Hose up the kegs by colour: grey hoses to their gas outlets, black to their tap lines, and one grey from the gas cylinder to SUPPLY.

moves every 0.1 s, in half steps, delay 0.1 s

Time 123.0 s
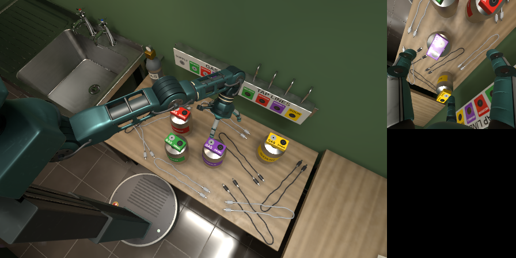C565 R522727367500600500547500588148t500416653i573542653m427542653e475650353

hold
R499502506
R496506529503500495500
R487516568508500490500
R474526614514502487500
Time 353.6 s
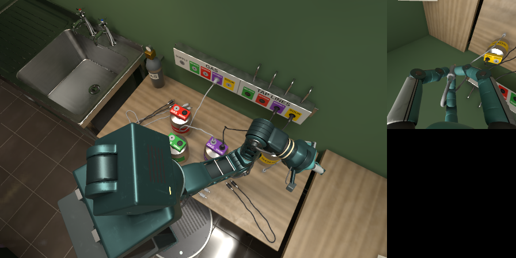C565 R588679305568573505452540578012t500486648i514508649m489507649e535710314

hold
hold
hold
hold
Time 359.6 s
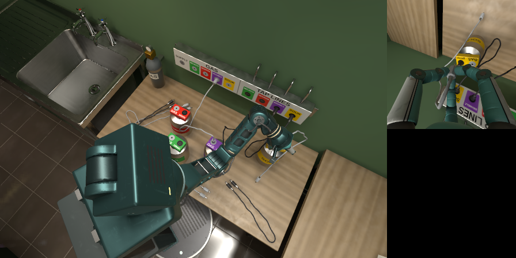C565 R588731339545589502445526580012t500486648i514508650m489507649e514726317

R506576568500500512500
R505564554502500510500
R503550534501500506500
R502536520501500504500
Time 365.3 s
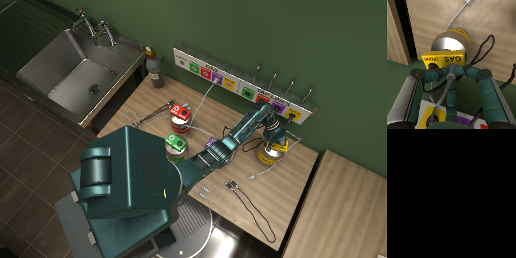C565 R590762357526596502442514580012t500487648i514508649m489507649e519718325

hold
R502524500
R500514498
R500506498
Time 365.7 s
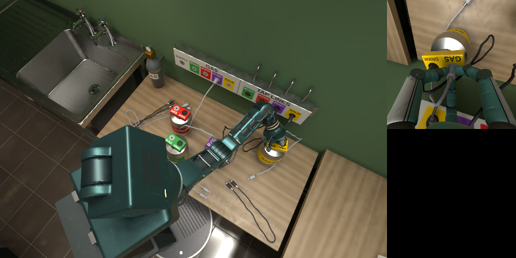C565 R590762357526597502442514580012t500487648i514508649m489507649e518718325

R500500498
R500494498
R500490498
Rt500531477i461477461m539477460
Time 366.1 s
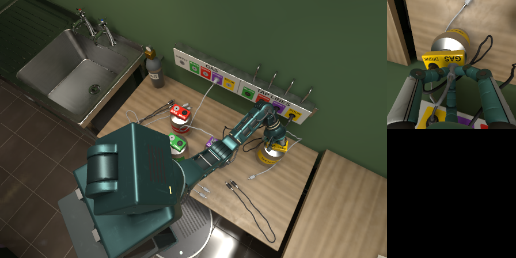C565 R590762357525597502441514580012t500487648i514508650m489507649e518719325

Rt500534473i458476454m542476454
hold
hold
R500496498t500531477i461477460m539478460
R500500498t500516491i476486483m523487483
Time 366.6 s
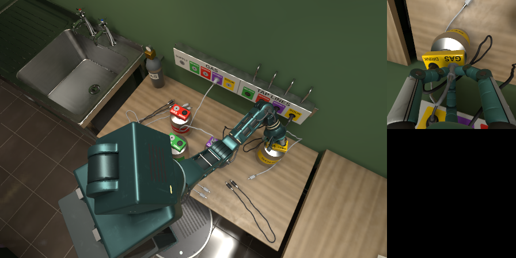C565 R590762357525597502441514580012t500486648i514508650m489507649e518719325

Rt500495502i500500499m498501500
Rt500487504i510506503m488507503
R500500498t500486504i511506503m486508503
R500498500i510506502m486508503
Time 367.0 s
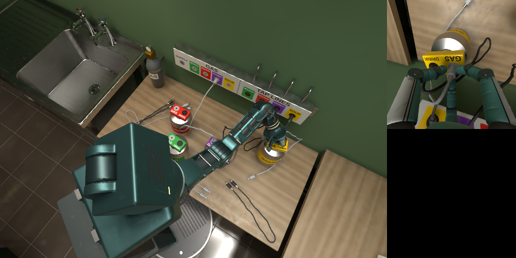C565 R590762357525597502442514580025t500478652i519511651m484509650e518719325

R498490500t500497500i503502501m489507503
R496478501m492505502
R494470501t500501500i499499500
R494464501t500501500m497502501
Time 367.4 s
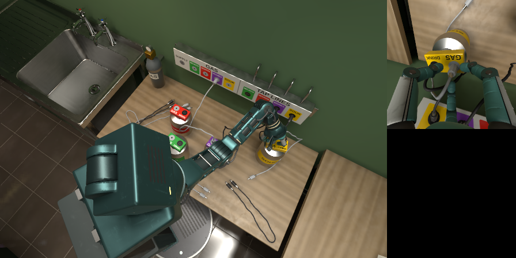C565 R590759356525597501441514580042t500472652i525514653m473516653e518719325

R494456501m499501501
R494446499m500500501
R496436499m504497499
R496426499m505497499
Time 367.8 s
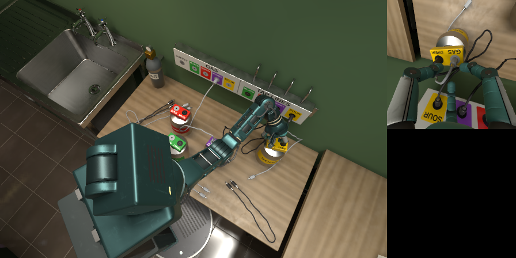C565 R588749356525597502441514580042t500473652i524514653m471517654e519717326

R498420500
R498420500
R500432500
R500450500
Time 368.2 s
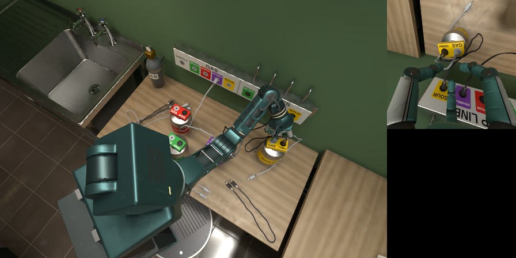C565 R588732356525597502442514580039t500473652i524514653m475514653e521712329

R500474500
R500490500
hold
hold
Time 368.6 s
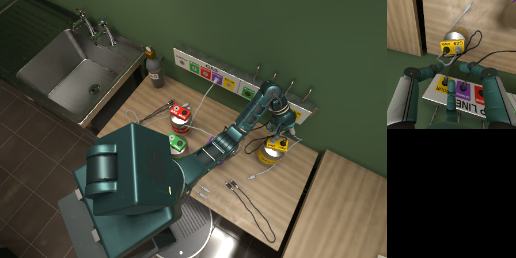C565 R588728356525597501441514580039t500473652i524514653m476514653e523709331

hold
hold
hold
hold
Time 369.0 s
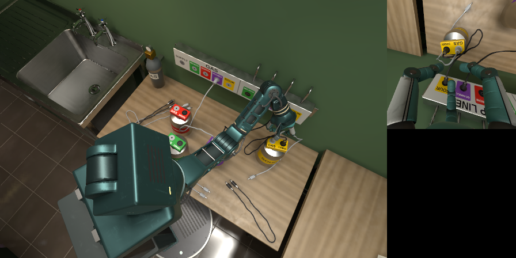C565 R588728356525597501442514580039t500473652i524514653m476514653e523709331

hold
hold
R500496500
R500482500e500482500
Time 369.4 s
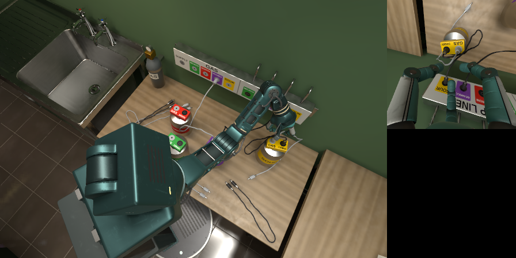C565 R588728356525597501441514580039t500473652i524514653m476514653e523709331

R500464500e500464500
R500454500e500454500
R500456498e500456500
R500462500e498462498
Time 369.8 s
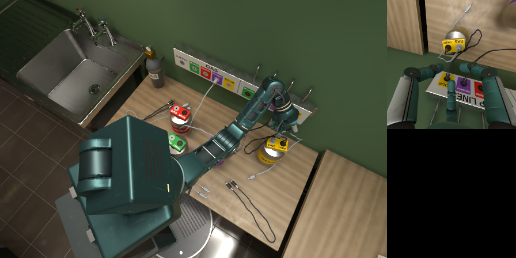C565 R588719356525597501441514580039t500473652i524514653m476514653e523701331

R500478500e498476500
hold
hold
hold
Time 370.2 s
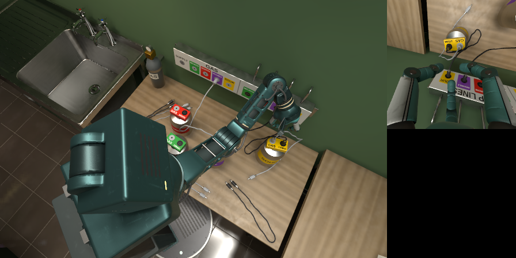C565 R588717356525597501441514580039t500473652i524514653m476514653e523698331

hold
R491518487502500500500t500499500
R483540475506502499500t500498500i501501500m499501500
R469566459510506498500
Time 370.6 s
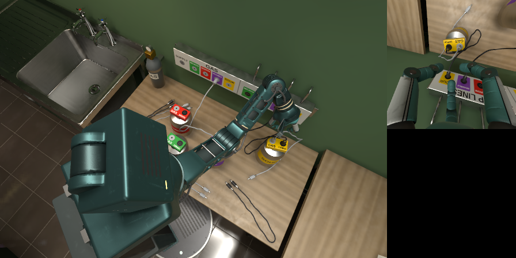C565 R587719355525597502442513580039t500472653i524514653m476514653e523699330

R461582449514508499500
R455594438517512503500
R450598437517514505500
R446598436518518507500
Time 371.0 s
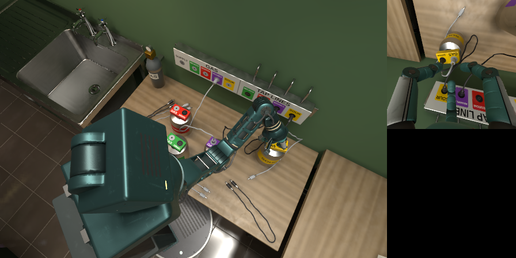C565 R579736345526596511447505585042t500471653i525515653m475515653e514714318

R444598436518520510500
R444596434517522513500
R441594432517524515500
R439592433516528517500
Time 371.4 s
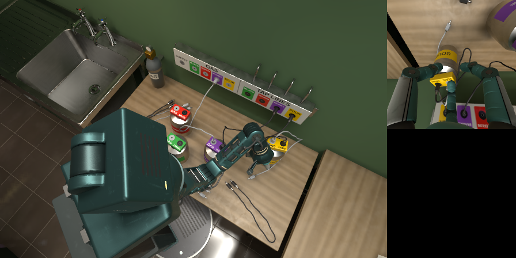C565 R567756331521596519460490591042t500471653i525515653m475515653e502727303

R437590433514532520500
R436590436513534522500
R436588436513534524500
R433588434513536524500
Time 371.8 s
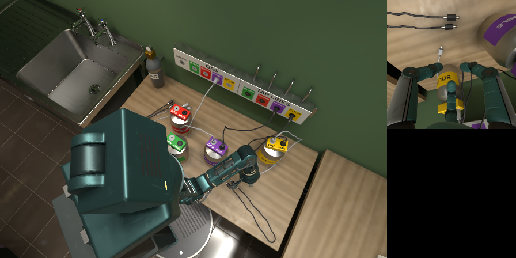C565 R554775318513596526484476596042t500471653i525515653m475515653e489732291

R433586434513536524500
R436582438512536520500
R442574445510532518500
R454558456507526513500
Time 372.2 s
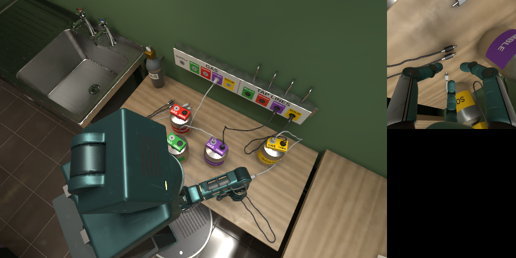C565 R541792305506594533513467593042t500471653i525515653m475515653e478734284

R467540470504518509500
R485520485501510506500
R495508495
hold
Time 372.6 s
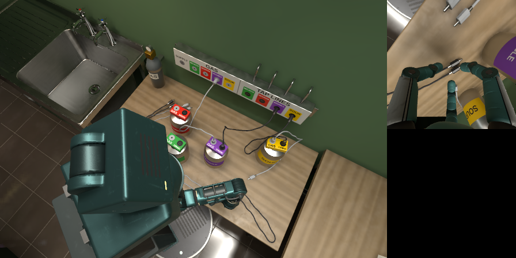C565 R535799299503594535526465590042t500471653i525515653m475515653e473734282

hold
B501500500
B509500500
B524500500
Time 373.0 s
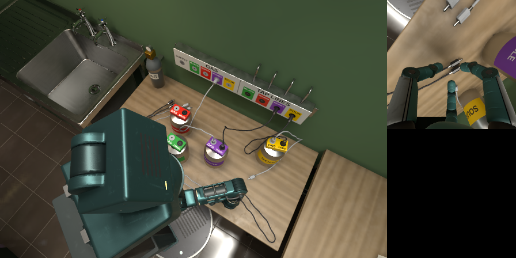C565 R535799300503594535526465590042t500471653i525515653m475515653e473734282

B540500499
B549500497
B549500497
B540500497
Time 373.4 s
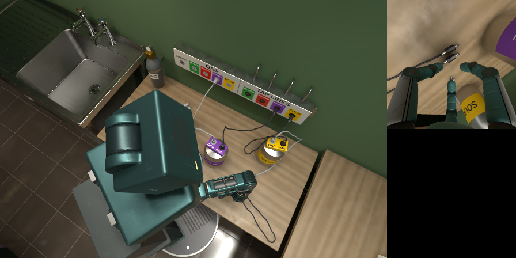C565 R549799309503594535525465590042t500471653i525515653m475515653e485734289

B524500498
hold
R488494492502500498500
R491496496
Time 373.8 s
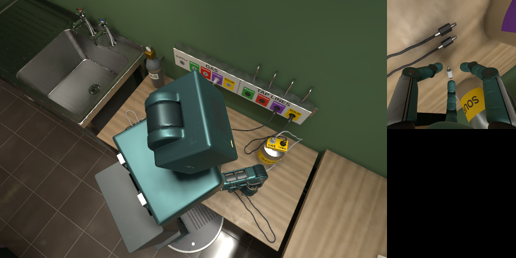C565 R557800313503594535526466590042t500471653i525515653m475515653e495734296

hold
hold
hold
hold
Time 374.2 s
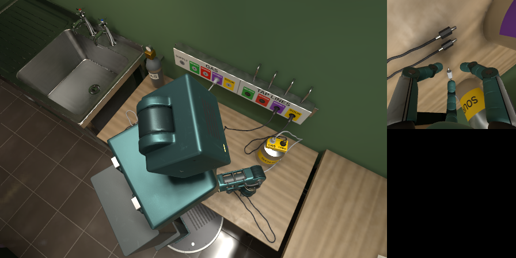C565 R556800313503594535526466590042t500471653i525515653m475515653e494734295

hold
hold
hold
R500510498499498513500
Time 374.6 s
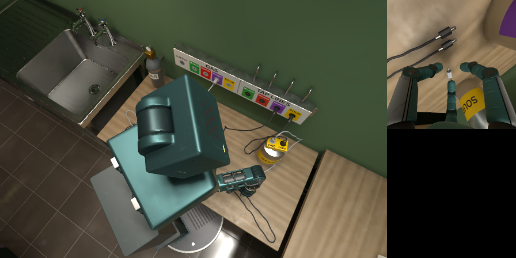C565 R556799313504594535525465590042t500471653i525515653m475515653e494734295

R497520495495498526500
R494524491494498532500
R492524489494496532500
R490520492496496529500
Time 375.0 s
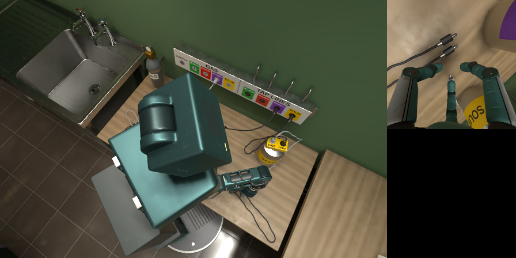C565 R554804311484594532530474592042t500471653i525515653m475515653e504734297

R493514493497498523500
R495510497497498515500
R498506498498498509500
hold
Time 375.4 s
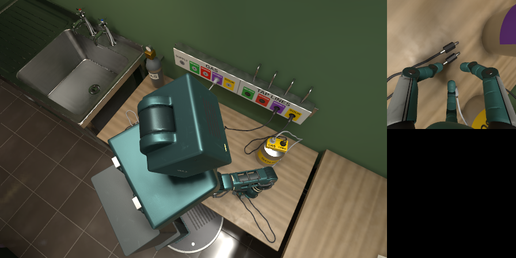C565 R553806310473592530531479593042t500471653i525515653m475515653e510733298

hold
hold
hold
hold
hold
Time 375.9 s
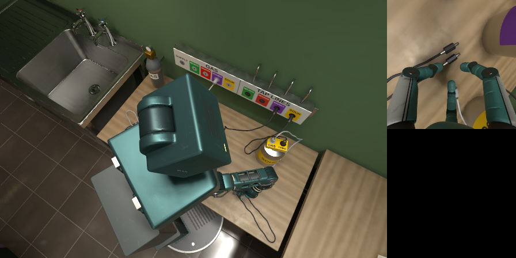C565 R552806310472591529531480593042t500471653i525515653m475515653e511733298

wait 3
R495512507
R491522514500502500500
R489526517
R491524514
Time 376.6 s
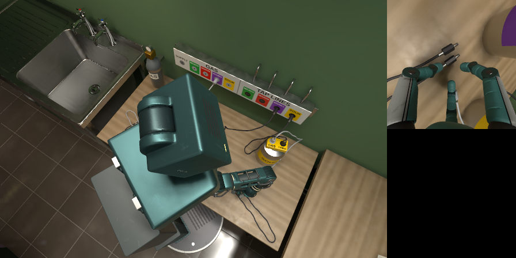C565 R551810312472591530532480593042t500471653i525515653m475515653e511733299

R493526507
R498528502
R500526500
R500518500
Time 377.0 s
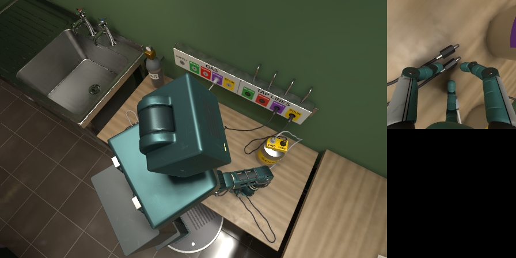C565 R550815313472591530532480593042t500471653i525515653m475515653e512732299

R493508493
R485502487
R478502480
R478498480
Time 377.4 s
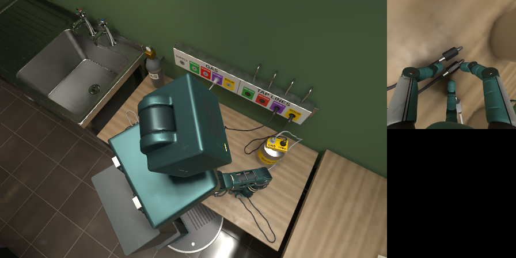C565 R548816312472591530532480593041t500471652i525515653m475515653e512732299

R485486487
R497470496t500502501i497498500m503498500
R515464501t500505500i495497500m505497500
R527466501t500506500m505497500
